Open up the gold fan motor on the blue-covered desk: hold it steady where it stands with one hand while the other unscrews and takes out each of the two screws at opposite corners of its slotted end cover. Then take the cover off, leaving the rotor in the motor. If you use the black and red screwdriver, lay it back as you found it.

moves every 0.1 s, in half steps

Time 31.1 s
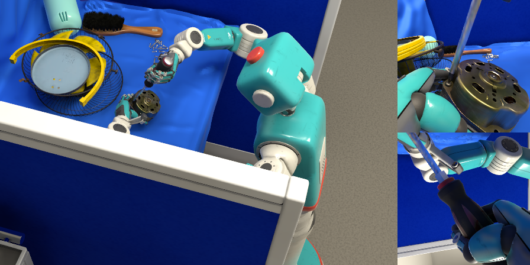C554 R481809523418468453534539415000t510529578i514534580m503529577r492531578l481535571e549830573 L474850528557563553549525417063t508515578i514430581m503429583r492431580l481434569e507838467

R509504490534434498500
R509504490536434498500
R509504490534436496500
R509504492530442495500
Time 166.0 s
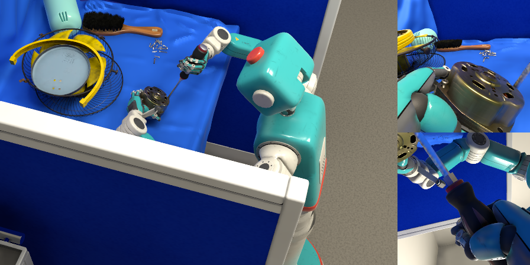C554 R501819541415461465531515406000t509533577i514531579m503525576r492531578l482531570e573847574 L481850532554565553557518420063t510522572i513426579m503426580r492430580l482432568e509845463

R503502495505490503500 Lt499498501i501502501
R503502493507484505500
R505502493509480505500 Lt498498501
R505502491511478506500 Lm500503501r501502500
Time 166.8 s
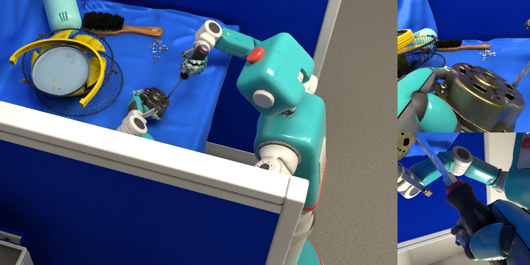C554 R502819539427461444549528417000t509533577i514531579m503525576r492531578l481532570e567846574 L481850532554565553557518420063t510522572i514425579m503426581r492431580l482432568e509845463

hold
hold
Lm499502500r500501500
hold
Li502504501
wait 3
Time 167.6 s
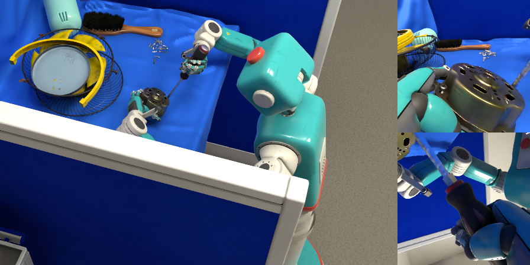C554 R502819539427461444549528417000t509533577i514531579m503525576r492531578l481532570e567846574 L481850532554565553557518420063t510522572i514425579m502427580r492432580l482432568e509845463

R498500500493506497500
R496500503487516494500
R495500505485522492500
R493500507482522491500
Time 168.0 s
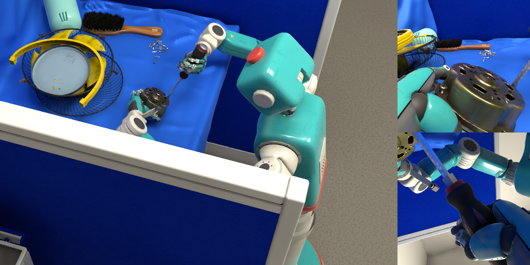C554 R501819540419461457539518410000t509533577i514531580m503525576r492531578l481532570e570847574 L481850532554565553557518420063t509523571i514425579m502427580r492432580l482432568e509845463

R495500507485520492500 L504500499500500500500
R497500505487516494500 Li500503502m500501501r500502501
R498500502491510497500
hold
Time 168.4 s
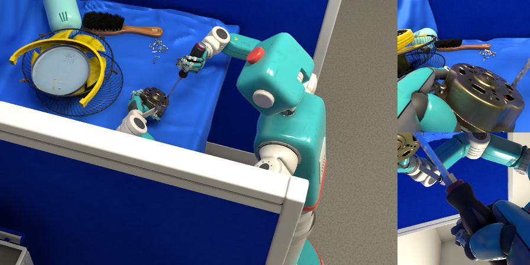C554 R500819542414461468531510405000t509533577i514531580m503525576r492531578l481532570e573848574 L481850532554565553557518420063t509522572i514425579m502426581r492432581l482432568e509845463

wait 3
L504498497t500497503i500505502m501502501
hold
hold
Rl501498500 Lt499497502i501506503m500504501l500502501
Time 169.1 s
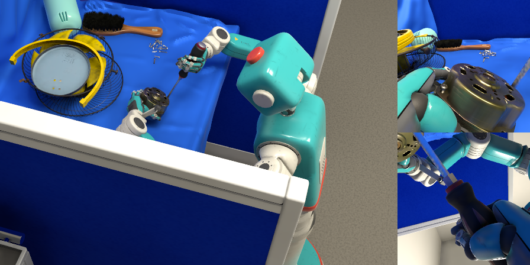C554 R500819542414461468530510405000t509533577i514531580m503525576r492531578l481532570e573848574 L481850532554565553557518420063t510520574i513425579m503426581r492432581l482432568e509845463

Lt499498501i501503502m500502501r500501500l500501501
Lt499500500i500501500m500501500r500501500l500499500
Lt500503498i499499499m500498499r500498499l500497498
Rl501497499 Lt500504496i499497497m500496497r500496498
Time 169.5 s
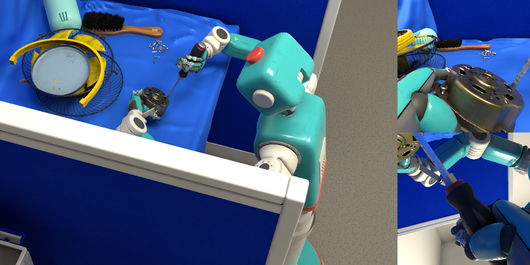C554 R500819542414461468530510405000t509533577i514531579m503525576r492531578l481532571e573848574 L481850532554565553557518419063t510520574i514423579m503426581r492432581l482433568e509845463

R501500496 Lt501504497i500490493m500489493r500489494l500490492
Lt500503497i500487488m500487490r500483489l499487489
Lt500502498i501488488
Lt499501498i501496495r500491494l499494494
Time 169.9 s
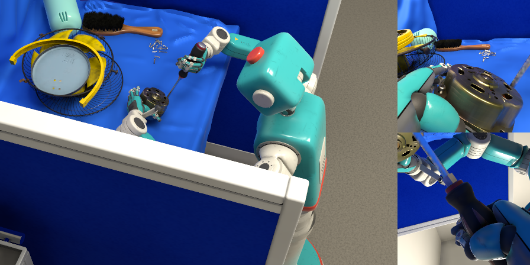C554 R500819542414461468530510405000t509533577i514531579m503525576r492531578l481532571e573848574 L481850532554565553556518419063t510525570i513412570m503413572r492416571l481420558e509845463

Lr500496497l499497496
Lt500501498i500502502
L502500498500496500500
L505500495496490501500t501501499i500501501
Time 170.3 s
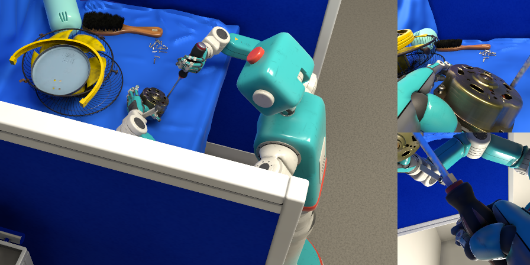C554 R500819542414461468530510405000t509533577i514531579m503525576r492531578l481532571e573848574 L481850532554565553557518420063t510525569i514412569m503412570r492412568l480418556e509845463

L507502493494484501500
L507502491496480501500
L505500493496482501500t501501499
hold
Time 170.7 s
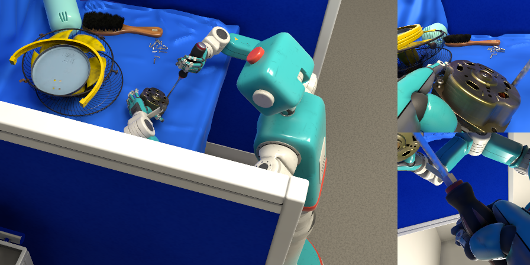C554 R500819542414461468530510405000t509533577i514531579m503525576r492531578l481532571e573848574 L482851531547568557567515427063t510525569i514412570m503412570r492412568l480418555e510848459

hold
hold
L504498497t500500501i500505504m500505504r500505504l501504505
hold
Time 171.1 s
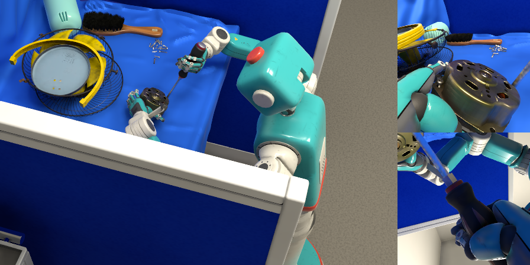C554 R500819542414461468530510405000t509533577i514531579m503525576r492531578l481532571e573848574 L482851531546568557567515428063t510525570i514415572m503414572r492414570l480419557e510848459

Li500505504m500505504r500505504l501504505
L502498498i500505503m500505503r500505504l501505504
Li500505503m500505503r500505503l501504504
Li500504503m500505503r500505503l500504504
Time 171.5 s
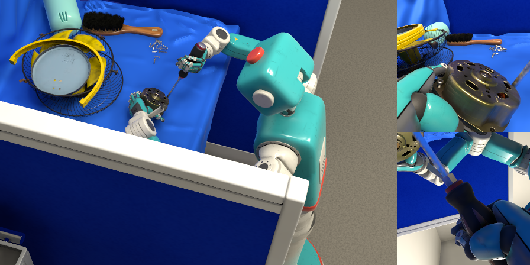C554 R500819542414461468530510405000t509533577i514531579m503525576r492531578l481532571e573848574 L482850531546568557567515428063t510525570i514421576m503420577r492420575l481425563e510848459

Li500503503m500504503r500505503l500505504
Li500503503m500504503r500504503l500504503
Li500500499m500504503r500504503l500507504
Lt500498501i500504502m500501500r500505503l500502501
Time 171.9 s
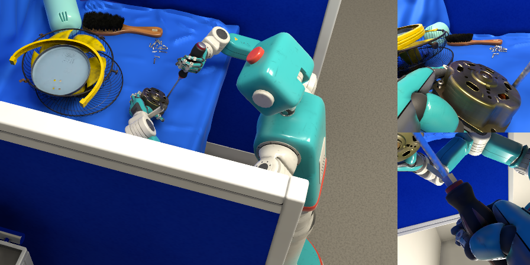C554 R500819542414461468530510405000t509533577i514531579m503525576r492531578l481532571e573848574 L482850531546568557568515428063t510525570i514422577m503423579r492425578l481431567e510848459

Lt500494505i500507503m500501500
Ll500498499
Lt500494504i500507503m500503501r500503501l500499500
Li500508503m500506501r500504501l500501501
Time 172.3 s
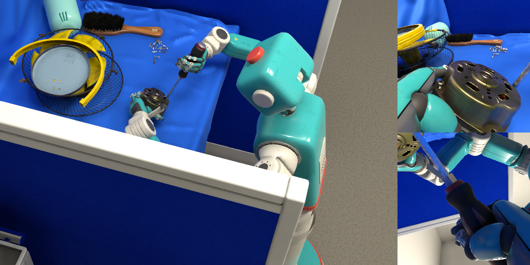C554 R500819542414461468530510405000t509533577i514531579m503525576r492531578l481532571e573848574 L482850531546568557568515428063t510519575i514423578m503423579r492427579l481430567e510848459

hold
Rl502497499 Lt499500500m500505502
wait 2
R502500498500498500500
R502500498500494500500
